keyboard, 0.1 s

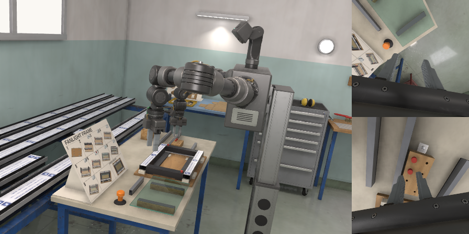R 78 695 2193, 0 100 -1, 96 0 27, 25. L -47 467 1295, -1 100 0, 46 0 -89, 50. Base. Camera 1593, 3 25 97, 99 -11 0

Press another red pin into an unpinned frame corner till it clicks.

-
